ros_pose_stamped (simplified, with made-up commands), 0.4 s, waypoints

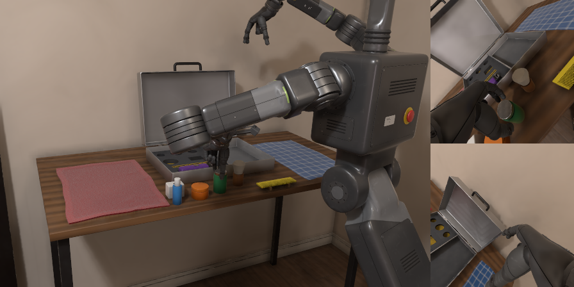R 586 -150 488, 0 0 -100, 100 0 0, 96, tips 15 -12 123, 23 106 124, 6 106 125, -10 40 66, -22 39 60. L 373 200 73, 0 0 -100, -88 47 0, 54, tips 15 -12 125, 24 -81 126, 6 -82 125, -10 -40 66, -22 -39 60. Base. Camera -552 1003 560, 73 -61 -30, -63 -77 4
right_pose: {position: {x: 0.5861, y: -0.1503, z: 0.4882}, orientation: {x: -0.707, y: -0.707, z: 0.002, w: 0.000}}
right_gripper: {position: 0.0960}
right_thumb: {thumb_x: 0.0150, thumb_y: -0.0123, thumb_z: 0.1230}
right_index: {index_x: 0.0232, index_y: 0.1055, index_z: 0.1243}
right_middle: {middle_x: 0.0061, middle_y: 0.1063, middle_z: 0.1253}
right_ring: {ring_x: -0.0098, ring_y: 0.0402, ring_z: 0.0663}
right_little: {little_x: -0.0215, little_y: 0.0386, little_z: 0.0599}
left_pose: {position: {x: 0.3734, y: 0.1996, z: 0.0733}, orientation: {x: -0.515, y: 0.857, z: 0.001, w: 0.002}}
left_gripper: {position: 0.0540}
left_thumb: {thumb_x: 0.0150, thumb_y: -0.0122, thumb_z: 0.1246}
left_index: {index_x: 0.0238, index_y: -0.0808, index_z: 0.1256}
left_middle: {middle_x: 0.0060, middle_y: -0.0816, middle_z: 0.1252}
left_ring: {ring_x: -0.0097, ring_y: -0.0396, ring_z: 0.0656}
left_little: {little_x: -0.0216, little_y: -0.0386, little_z: 0.0595}
base: {forward: 0.0000, left: 0.0000, turn_left: 0.000}

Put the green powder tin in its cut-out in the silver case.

right_pose: {position: {x: 0.5853, y: -0.1502, z: 0.4887}, orientation: {x: -0.707, y: -0.707, z: 0.001, w: 0.000}}
right_thumb: {thumb_x: 0.0149, thumb_y: -0.0120, thumb_z: 0.1231}
right_index: {index_x: 0.0226, index_y: 0.1056, index_z: 0.1243}
right_middle: {middle_x: 0.0054, middle_y: 0.1063, middle_z: 0.1253}
right_ring: {ring_x: -0.0098, ring_y: 0.0402, ring_z: 0.0662}
right_little: {little_x: -0.0213, little_y: 0.0386, little_z: 0.0599}
left_pose: {position: {x: 0.3731, y: 0.1996, z: 0.0622}, orientation: {x: -0.519, y: 0.855, z: 0.001, w: -0.003}}
left_thumb: {thumb_x: 0.0152, thumb_y: -0.0120, thumb_z: 0.1246}
left_index: {index_x: 0.0238, index_y: -0.0810, index_z: 0.1256}
left_middle: {middle_x: 0.0060, middle_y: -0.0817, middle_z: 0.1252}
left_little: {little_x: -0.0214, little_y: -0.0387, little_z: 0.0596}
base: {forward: 0.0008, left: 0.0002, turn_left: 0.000}
